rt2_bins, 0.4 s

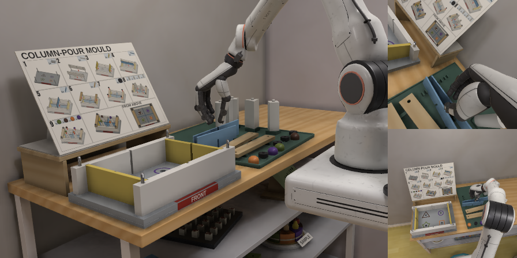R 630 -199 108, -9 -2 -100, 92 37 -9, 18, tips 22 47 177, 30 86 178, 5 86 178, -18 87 172, -39 89 155. Base. Camera -218 1007 426, 60 -77 -23, -79 -61 -4

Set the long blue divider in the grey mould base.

0 140 98 123 127 129 89 221 128 128 128 128 128 128 128 128 128 128 128 128 128 128 128 128 128 128
